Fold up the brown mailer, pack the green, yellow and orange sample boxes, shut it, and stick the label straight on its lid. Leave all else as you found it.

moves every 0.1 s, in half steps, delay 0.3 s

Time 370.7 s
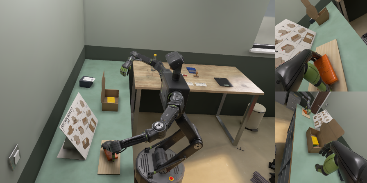C530 R491732735491599485449483416036t515521624i521572625m504572625r487573621l472575610e573716773 L477776516495599509544511411096t515518619i521401626m504404625r487405621l472397602e554718516

Lt499497501m499500500
Lt500491503i501500500m500502500r500501500
Lt500484504i500504501m500504500r500502500
Lt500483504i500505501m500506500r500503500
Li500505501m500508500r500505501
Lt498488503m500510500
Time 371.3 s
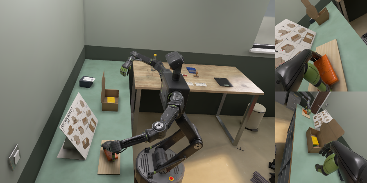C530 R491732735491599485449483416036t515521624i521572625m504572625r487573621l472575610e573716772 L477776515495599509544510411096t516516621i521402627m504406625r487406621l472393600e554718516

hold
Lt497488502r501504500
hold
L502496502
L502484502
L502460500
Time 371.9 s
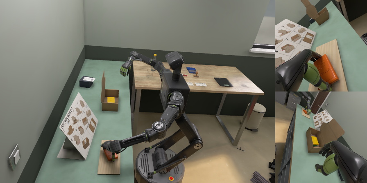C530 R491732735491599485449483416036t515521624i521572625m504572625r487573621l472575610e573716773 L477776516495599509544510411095t517515622i521402627m504406626r487405622l472393600e554718516

L502424500t496489501i500506501m501510499r501505501
L503406508e515460489
L502414524
L501440548
L499468578500498500500t496490502r500504500
